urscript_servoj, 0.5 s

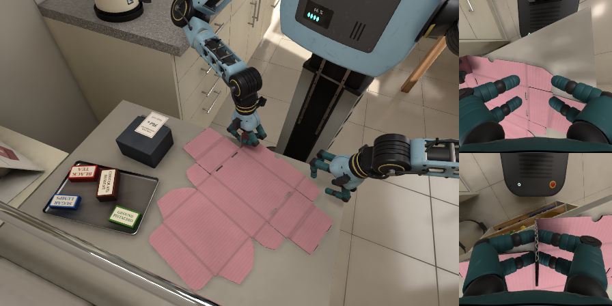R joints 25 46 -77 126 36 -78 -13, 250 -89 13, 0 15 -99, 0 99 15, 0, tips 19 -5 108, 19 7 108, -19 7 108, -19 -6 107. L joints 40 78 -89 138 55 -47 -27, 240 167 56, -1 -38 -93, 0 93 -38, 40, tips 19 28 112, 19 -28 112, -19 -28 112, -19 28 112. Torso joints 733. Base. Camera 696 184 666, -46 -35 -81, -66 75 5
servoj([0.4448, 0.7993, -1.3495, 2.2043, 0.6362, -1.3627, -0.2316]) # right
rq_move(255) # right
set_thumb([0.019, -0.005, 0.108]) # right
set_index([0.019, 0.007, 0.108]) # right
set_middle([-0.019, 0.007, 0.108]) # right
set_ring([-0.019, -0.006, 0.107]) # right
servoj([0.6904, 1.3611, -1.5569, 2.4044, 0.9656, -0.8278, -0.4705]) # left
rq_move(164) # left
set_thumb([0.019, 0.028, 0.112]) # left
set_index([0.019, -0.028, 0.112]) # left
set_middle([-0.019, -0.028, 0.112]) # left
set_ring([-0.019, 0.028, 0.112]) # left
set_torso([0.733])
set_base([0.000, 0.000, 0.0000])

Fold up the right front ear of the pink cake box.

servoj([0.4463, 0.8023, -1.3475, 2.2103, 0.6388, -1.3663, -0.2303]) # right
rq_move(241) # right
set_thumb([0.019, -0.011, 0.107]) # right
set_index([0.019, 0.013, 0.107]) # right
set_middle([-0.019, 0.013, 0.107]) # right
set_ring([-0.019, -0.012, 0.107]) # right
servoj([0.6636, 1.3268, -1.5724, 2.3536, 0.9306, -0.7984, -0.4701]) # left
set_index([0.019, -0.029, 0.113]) # left
set_ring([-0.019, 0.029, 0.113]) # left
set_base([0.000, 0.000, 0.0001])
